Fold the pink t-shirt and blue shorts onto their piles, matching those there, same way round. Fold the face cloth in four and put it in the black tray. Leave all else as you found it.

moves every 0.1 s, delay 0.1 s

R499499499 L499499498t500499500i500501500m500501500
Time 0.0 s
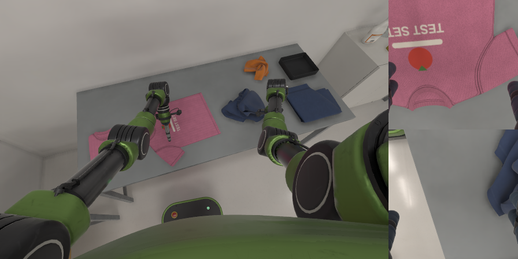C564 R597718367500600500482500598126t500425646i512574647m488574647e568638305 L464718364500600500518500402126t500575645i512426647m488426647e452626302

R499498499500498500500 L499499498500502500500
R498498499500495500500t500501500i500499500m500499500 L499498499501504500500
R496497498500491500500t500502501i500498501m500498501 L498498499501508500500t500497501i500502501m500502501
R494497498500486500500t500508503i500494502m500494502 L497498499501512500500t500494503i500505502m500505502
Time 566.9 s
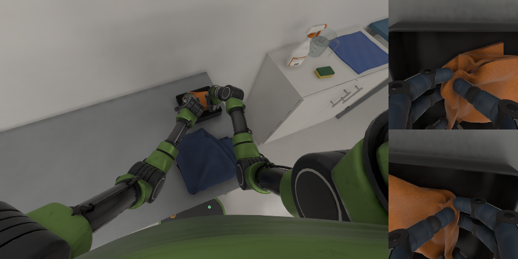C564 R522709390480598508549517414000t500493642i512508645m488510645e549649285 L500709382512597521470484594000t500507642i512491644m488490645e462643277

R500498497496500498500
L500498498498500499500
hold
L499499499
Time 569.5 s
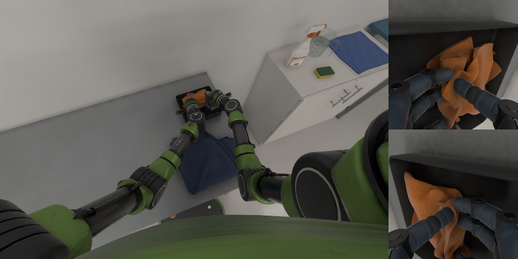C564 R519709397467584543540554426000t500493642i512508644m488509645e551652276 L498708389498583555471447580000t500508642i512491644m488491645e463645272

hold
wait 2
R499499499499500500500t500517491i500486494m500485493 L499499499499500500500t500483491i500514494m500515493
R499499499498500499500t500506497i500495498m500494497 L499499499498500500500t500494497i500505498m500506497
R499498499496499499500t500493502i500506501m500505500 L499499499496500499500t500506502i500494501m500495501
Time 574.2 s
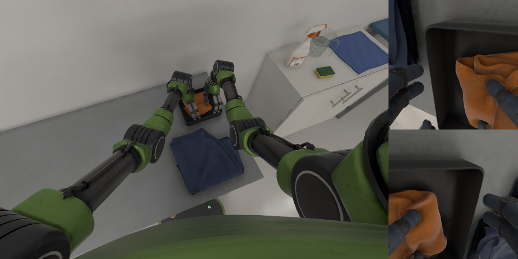C564 R524706386501589455549460422073t500453645i512543647m488543647e544635312 L501705377531589466477542588073t500547645i512457647m488457647e463626300

R502499494t500502500
Rt500502500 L500499496t500498500
hold
hold
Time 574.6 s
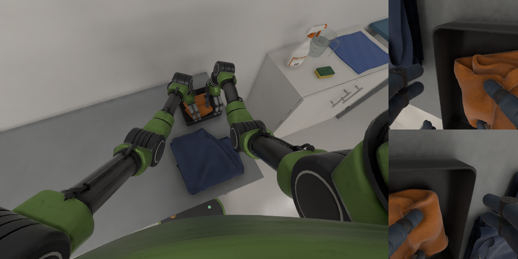C564 R525705384501589454549460423071t500455645i512543647m488543647e545636311 L502705376531589465478542588071t500545645i512457647m488457647e463628299

hold
R498499501 L498499502
R497500504 L497499505
R496500508501499500500 L496499509
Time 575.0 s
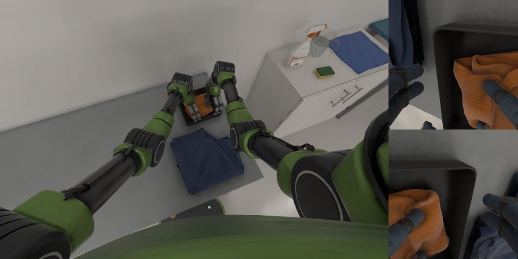C564 R525705385501589454549459423070t500456645i512543647m488543647e545636311 L502705376531588465478542588070t500544645i512457647m488457647e463628299

R495499510 L495499510501499500500
R495497509502499500500t500499500 L496497509502499501500
R496495506503500501500 L497496505503499501500
R498490502505501502500 L499490502505500502500
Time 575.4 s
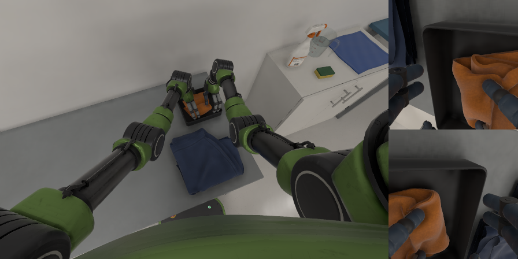C564 R524705388501589455550461423069t500457645i512543647m488543647e544633314 L501705379531589467477541588069t500544645i512457647m488457647e463624302

R499485500506501502500i500499500m500499500 L499485500506500503500i500501500
R499482500508501503500 L498482499508500503500
R499482501509500503500t500501500 L498482500509499503500t500499500
R500483502510501504500t500505500i500497500m500497500 L496484500509499504500t500495500i500503500m500503500
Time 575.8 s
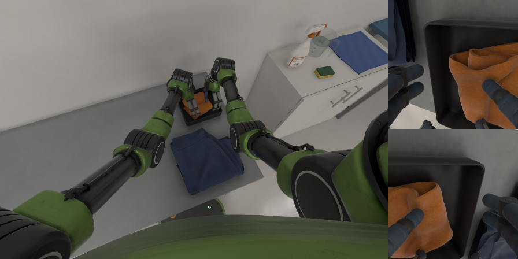C564 R523701389498593462550468420069t500456645i512542647m488542647e544636311 L500701380528592473476534591069t500544645i512458647m488457647e463628298

R501484503510501504500t500501500i500500499m500499500 L496484501510499504500t500499500i500501500m500500499
R502486503510501504500t500504500i500496500m500496500 L495485500510499504500t500496500i500503500m500503500
R502487503510501504500t500499500i500499500m500499500 L495487500510499504500t500501500i500501500m500501500
R502489502509501503500 L495489500509499503500
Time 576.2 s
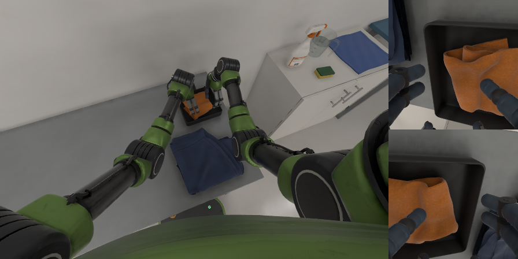C564 R524695391493597475551482416063t500460646i512539647m488540647e547641304 L499695381524596486473520594064t500540645i512460647m488460647e462635290

R501491502507501502500t500499500i500501500m500501500 L496492500507499503500
R500495501504500501500 L497495499
R500497500 L498497500502500501500
L499499499
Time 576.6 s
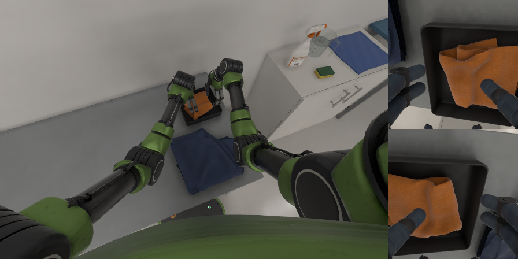C564 R524693392491598481550488414065t500458646i512540647m488540647e547642301 L498693382521597493472513595065t500542645i512460647m488460647e462637288

hold
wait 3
Lt500501500i500498500m500499500
L498499498500500499500t500504500i500496500m500496500
L497500497499500499500
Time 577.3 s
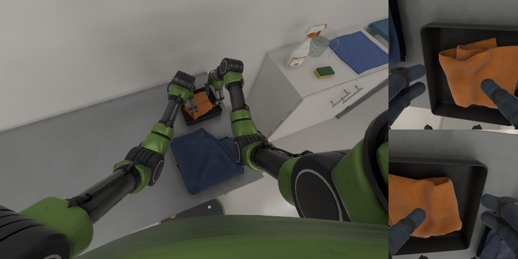C564 R524693392491598481551488415065t500458646i512540647m488540647e547642301 L498693382521597493472513595065t500542645i512460647m488460647e462637287

L495500496498500498500t500503500i500496500m500496500
L495500495497501498500t500504500i500496500m500496500
L494500495497501498500t500504500i500496500m500496500
L494500494497501498500t500505500i500495500m500495500
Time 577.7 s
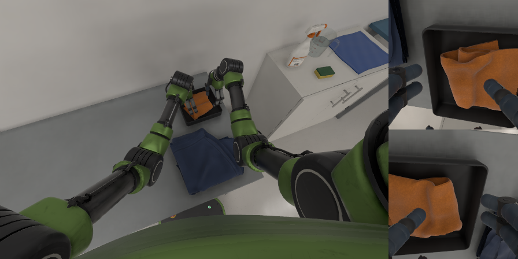C564 R524693392491598481551488415065t500458646i512540647m488540647e547642301 L497693381523597491473515595074t500546645i512455647m488455647e461637287

L494501494496500497500
L494501494496500497500t500505500i500494500m500494500
L495502494495500498500i500496500m500496500
L494502495495501498500t500506500i500494500m500494500
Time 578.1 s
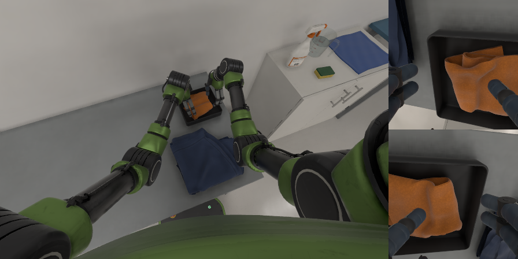C564 R524693392491598481551488415065t500458646i512540647m488540647e547642301 L495694379526596486474520594084t500551646i512450647m488450647e459638287

L494502495495501498500
L494505494495501498500t500506500i500494500m500494500
L495507494494500497500
L495509494494500497500t500505500i500494500m500494500
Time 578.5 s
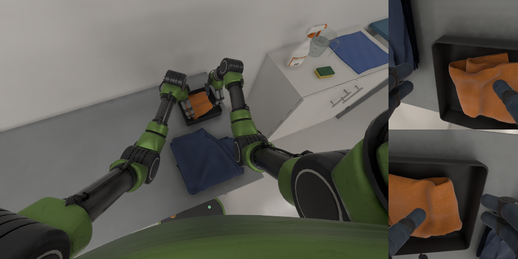C564 R524693392491598481551488415065t500458646i512540647m488540647e547642301 L493695377528594480475527593097t500557646i512444647m488444647e458637288

L495510495494500498500t500504500
L495509495495501498500t500504500i500496500m500496500
L497507496
hold
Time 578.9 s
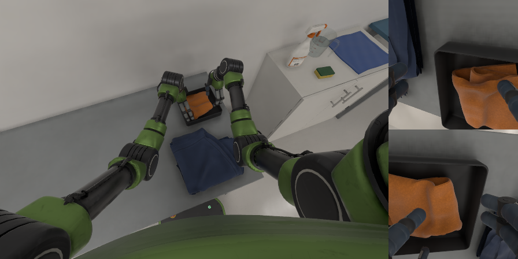C564 R524693392491598481551488415065t500458646i512540647m488540647e547642301 L491699376530591473477535591109t500563646i512438647m488438647e457636291

L499501498499500500500
hold
hold
hold
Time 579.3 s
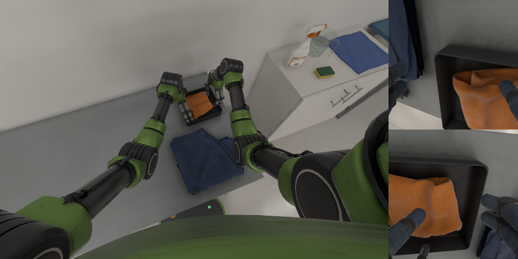C564 R524693392491598481551488415065t500458646i512540647m488540647e547642301 L491699375531591472477536590110t500564646i512437647m488437647e457635291

L499500499
L498500499
L497501499
L496503500
L496505500
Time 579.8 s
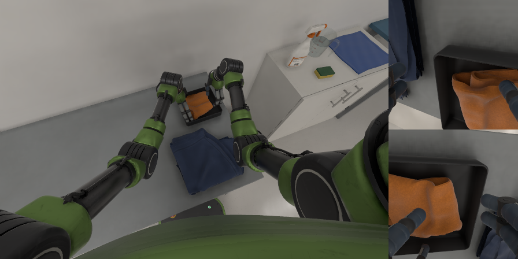C564 R524693392491598481551488415065t500458646i512540647m488540647e547642301 L491700375531591472477536590110t500564646i512437647m488437647e457635291

L497505500
L498505500
L499506501
L500506501
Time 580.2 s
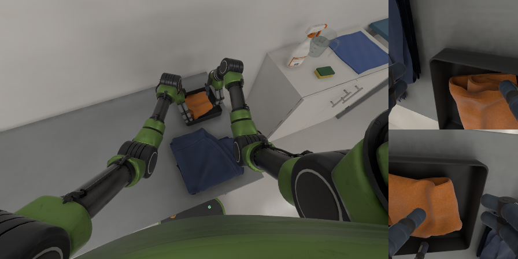C564 R524693392491598481551488415065t500458646i512540647m488540647e547642301 L490702376531591472477536590110t500564646i512437647m488437647e457635292

L501506500
L501505500
L502506500
L502505501
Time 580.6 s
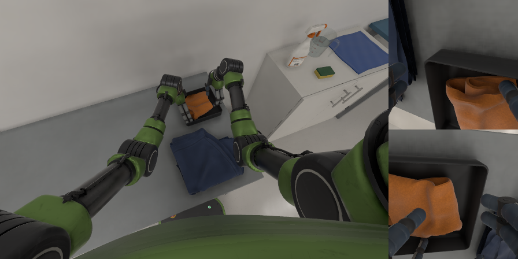C564 R524693392491598481551488415065t500458646i512540647m488540647e547642301 L490705376531591472477536590110t500564646i512437647m488437647e457634293

L503505501
L502504501
L502503500
hold
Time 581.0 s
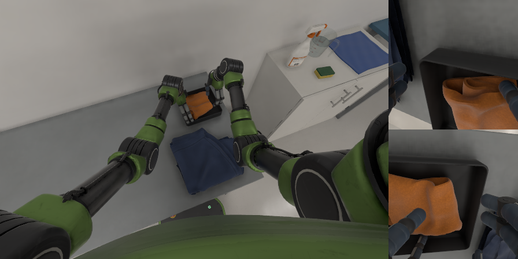C564 R524693392491598481551488415065t500458646i512540647m488540647e547642301 L491706377530591472477536590110t500564646i512437647m488437647e458633294

hold
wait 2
L500499499498500499500
L500499500497500498500
L499499501495500497500
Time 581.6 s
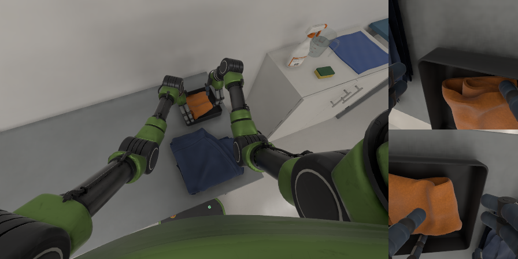C564 R524693392491598481551488415065t500458646i512540647m488540647e547642301 L492707377531590471477537590110t500564646i512437647m488437647e458632296

L499499500496501498500
L499500500497501499500
hold
L500500498
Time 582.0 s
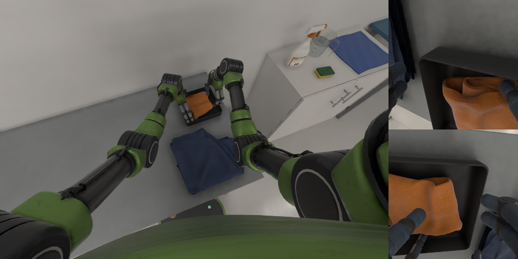C564 R524693392491598481551488415065t500458646i512540647m488540647e547642301 L492707378533588466479542588110t500564646i512437647m488437647e458629299

L500500498
hold
hold
L500500500
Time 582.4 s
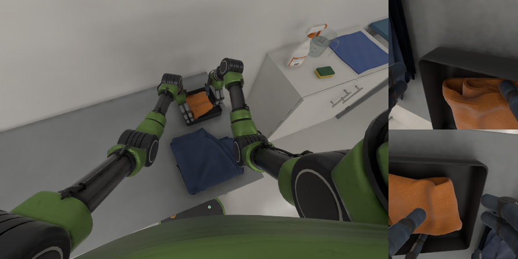C564 R524693392491598481551488415065t500458646i512540647m488540647e547642301 L492707378533588466479542588110t500564646i512437647m488437647e458629299

L499500501
L499500504
L498501505
L498501506
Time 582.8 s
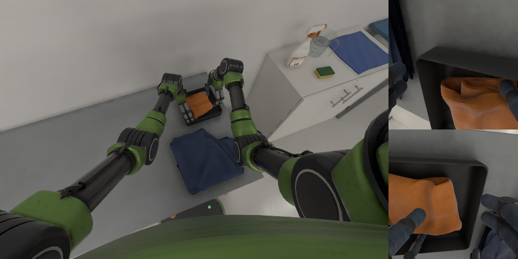C564 R524693392491598481551488415065t500458646i512540647m488540647e547642301 L492707379533588466479542588110t500564646i512437647m488437647e458627301

L497502507
L497502507
L497502507t500502499
L497503507t500503499
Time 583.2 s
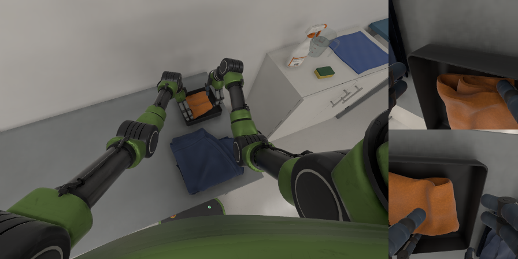C564 R524693392491598481551488415065t500458646i512540647m488540647e547642301 L491708382533588467479541589107t500561646i512437647m488437647e459624304

L497503507t500505499
L497503507
L497502504t500507499
Lt500509498
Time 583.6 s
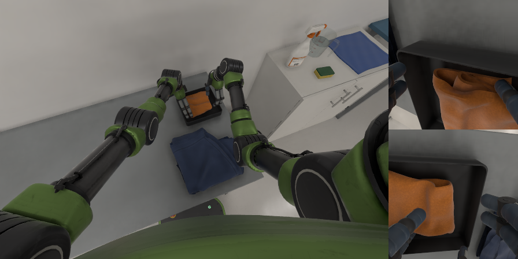C564 R524693392491598481551488415065t500458646i512540647m488540647e547642302 L491708386533589467479541589105t500559646i512437647m488437647e460616311

Lt500510498
Lt500510498
Lt500511498
Lt500511497
Le499495503
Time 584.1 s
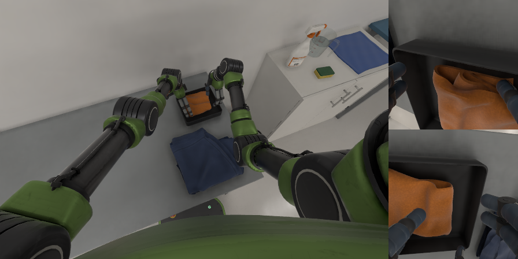C564 R524693392491598481551488415065t500458646i512540647m488540647e547642302 L490708388532589468478540589108t500562646i512437647m488437647e460609316

Lt500509497
hold
hold
L497501492e497510494
